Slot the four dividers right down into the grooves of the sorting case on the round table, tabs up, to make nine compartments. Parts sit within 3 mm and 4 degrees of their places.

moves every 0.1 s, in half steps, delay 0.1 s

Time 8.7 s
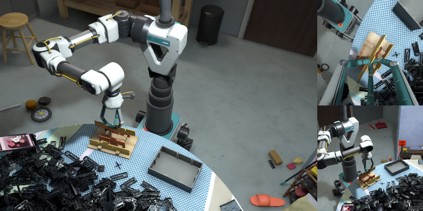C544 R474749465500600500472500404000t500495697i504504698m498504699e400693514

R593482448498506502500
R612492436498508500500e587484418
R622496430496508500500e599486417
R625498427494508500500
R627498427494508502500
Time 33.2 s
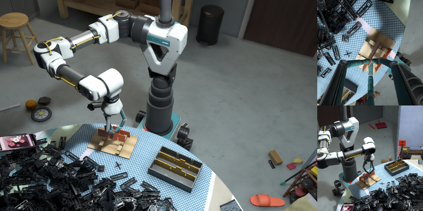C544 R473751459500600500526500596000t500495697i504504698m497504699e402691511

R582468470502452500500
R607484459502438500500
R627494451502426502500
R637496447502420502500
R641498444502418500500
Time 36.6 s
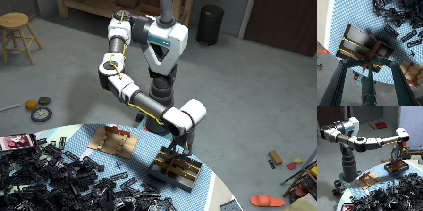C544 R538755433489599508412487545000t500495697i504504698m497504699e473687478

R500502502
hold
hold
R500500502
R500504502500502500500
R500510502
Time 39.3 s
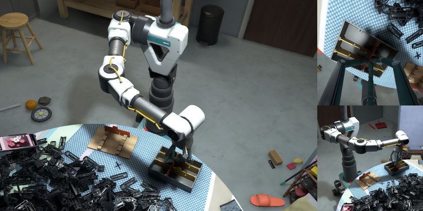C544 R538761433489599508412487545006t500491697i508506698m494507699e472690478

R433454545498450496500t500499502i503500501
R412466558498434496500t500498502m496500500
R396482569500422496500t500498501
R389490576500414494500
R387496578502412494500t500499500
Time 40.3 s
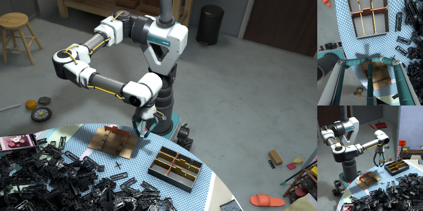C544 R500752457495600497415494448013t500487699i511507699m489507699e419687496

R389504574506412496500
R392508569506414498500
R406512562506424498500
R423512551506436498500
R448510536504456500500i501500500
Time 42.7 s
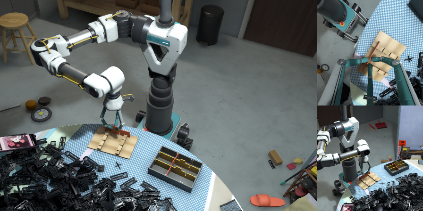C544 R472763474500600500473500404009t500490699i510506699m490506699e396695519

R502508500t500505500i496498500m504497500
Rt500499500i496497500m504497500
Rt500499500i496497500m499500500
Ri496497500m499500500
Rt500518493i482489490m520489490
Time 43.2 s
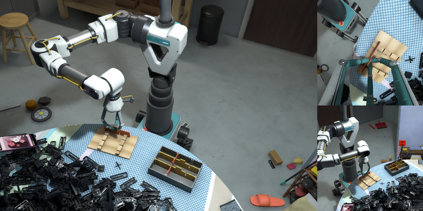C544 R472764474500600500473500404003t500490700i505503700m493504700e396696519

Rt500533484i464479476m539478476
Rt500543476i452471462m551471463
hold
R502492502t500540478i453471464m549471464
R502482502
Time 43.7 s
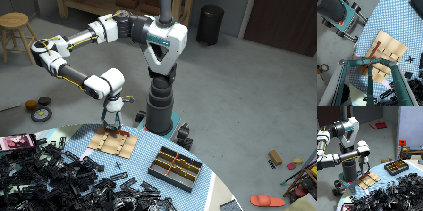C544 R472764474500600500473500404000t500495697i502503698m496503698e396696519

R502466502
R502448500
R504434500
R504424500500502500500
R510426495500508500500
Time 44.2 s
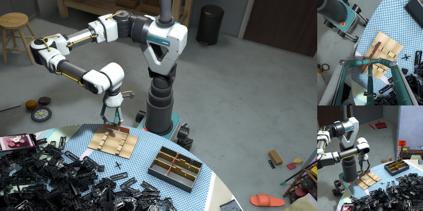C544 R472756474500600500473500404000t500495697i502503698m496503698e396693519

R519432489500516500500
R541448477500532500500e528468464
R564468462498550500500
R583484448498568502500
R596494439498580502500
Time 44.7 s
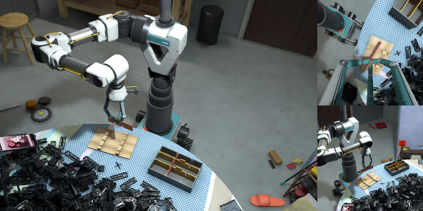C544 R478745470500600500455500411000t500495697i502503698m496503698e400686513

R604496435498586502500
R608498435498590502500
R610498432496590502500
R608498433496590502500
R608498433496590502500
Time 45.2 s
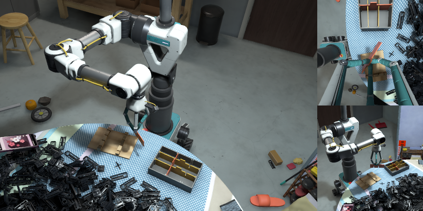C544 R501745455498600500410498457000t500495697i502503698m496503698e423683493

R608500433498592502500
R608502433498592502500
R608506433498590502500
R598508437496582502500
R587512446496572502500
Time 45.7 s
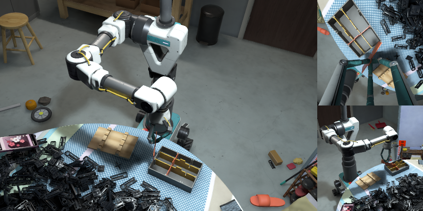C544 R522746441496600502402496518000t500495697i502503698m496503698e447681482

R565512460498556500500
R544510475498536500500
R523506486498520500500
R512502495498508500500
hold
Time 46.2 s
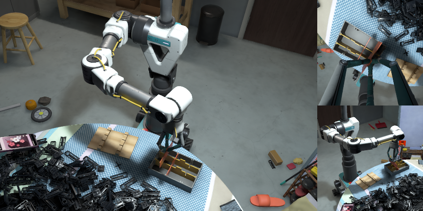C544 R530748436496600502410495543000t500495697i502503698m496503698e457682480

hold
hold
B500501500
R500498502 B500510500
B500525500
B500541500
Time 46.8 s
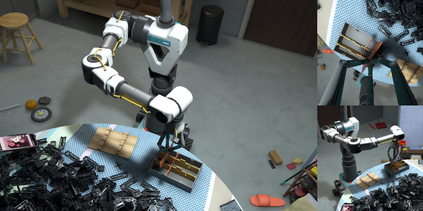C544 R531748435496600502410496544000t500495697i502503698m496503698e458682479

B500551500
B500550500
B500539500
B500519500
hold
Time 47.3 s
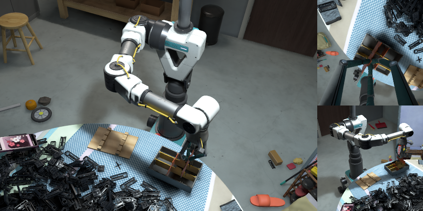C544 R556749425495600502410494544000t500495697i502503698m496503698e481682470

hold
hold
hold
hold
hold
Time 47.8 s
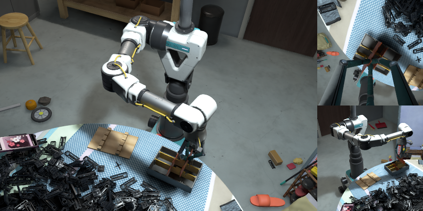C544 R551748426497600502410496544000t500495697i502503698m496503698e479682470

hold
hold
hold
hold
R502502500502500502500 B500500500
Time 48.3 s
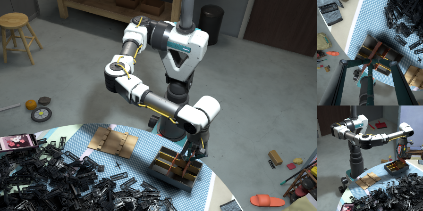C544 R553748426496600502410496544000t500495697i502503698m496503698e479682470

R504508498504498504500
R506518498
R506526498504496504500
R504528498
R502528500
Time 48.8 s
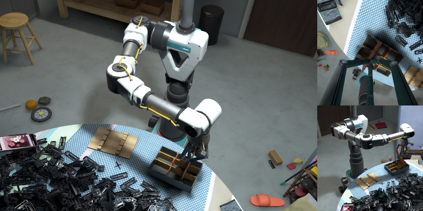C544 R553750425494600504410493543000t500495697i502503698m496503698e482683470

R502522500502500502500
R502518502
R502514500
R502512502
hold
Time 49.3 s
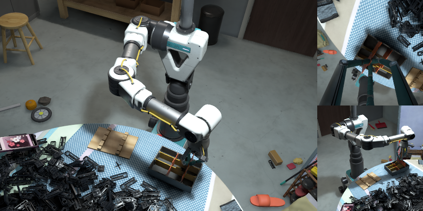C544 R553755425493600505410492542000t500495697i502503698m496503698e483685469

hold
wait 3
R502500502
R502504502
R502510502
R502518502
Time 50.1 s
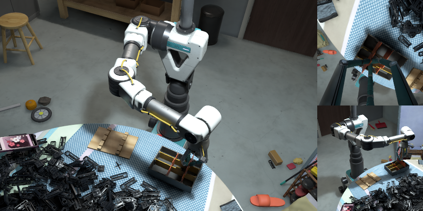C544 R553756425493600505410492542000t500495697i502503698m496503698e483686469

R502524502
R502528502
R502530502
R502530502
R500530502
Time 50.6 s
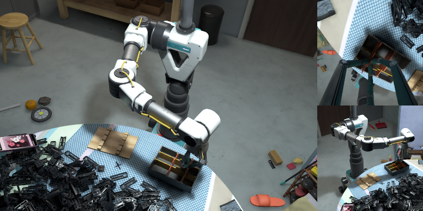C544 R553761425493600505410492542000t500495697i502503698m496503698e483689469

R500528502
R500522500
R502516500
Rt500539479
hold
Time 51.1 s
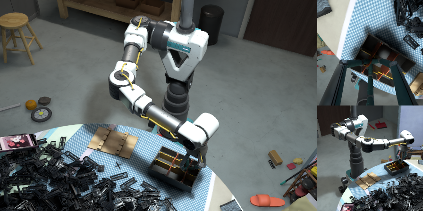C544 R553765425493600505410492542000t500495697i502504698m496504698e483691469

hold
R500506502t500520491i474484485m527484485
R500502502t500500499i500500501m500500501
R500500502t500499500i501500500m499500500
R502498500t500499500i501500500m499500500
R502486500t500499500i501500499m499500499
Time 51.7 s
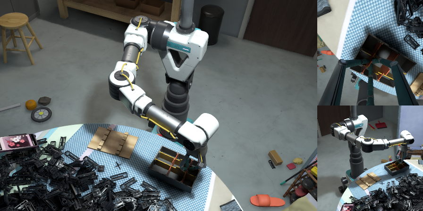C544 R553766425493600505410492542002t500493697i505505699m494505699e483691469

R502472502498500500500t500498500i501500499m499500499
R502450502496500498500
R500430504490500495500t500498500i502501500m498501500
R498416506475500488500t500490501i511505501m491504501
R497410510459500481500t500484502i516507501m486507501
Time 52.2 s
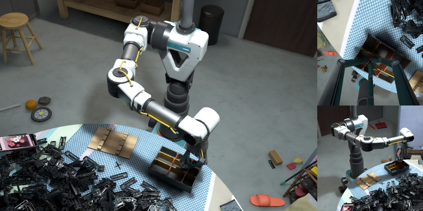C544 R553756425496600500410496542012t500487698i509507699m490507699e479686470

R493414515440498472500t500484502i515507501m486507501
R493424518430498467500t500491501i509504500m491505500
R493446518430498467500
R495466518438498470500
R501484514456498477500
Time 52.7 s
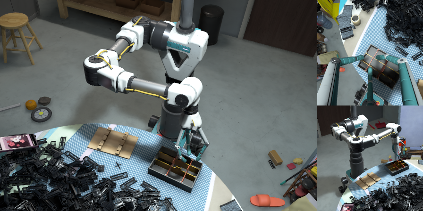C544 R553743424513591461412529537044t500471699i524514700m476515699e460680476

R503494510473498486500
R504498504
R504500502494500498500
hold
hold
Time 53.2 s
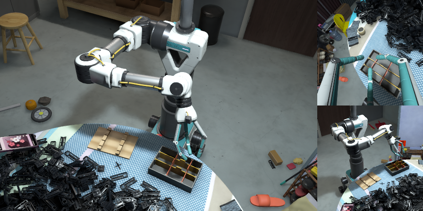C544 R553741425521582447414542530044t500471699i525514699m475515699e451682480

hold
hold
hold
hold
hold
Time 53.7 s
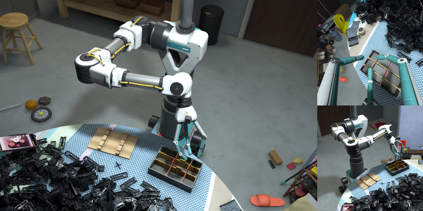C544 R553741425521582446414542530044t500471699i525514699m475515699e451682480

hold
hold
hold
hold
hold
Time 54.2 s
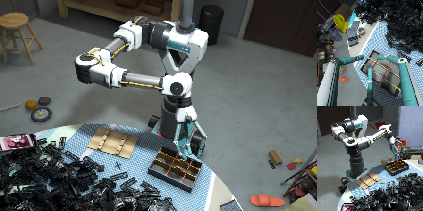C544 R553741425521582446414542530044t500471699i525514699m475515699e451682480

done
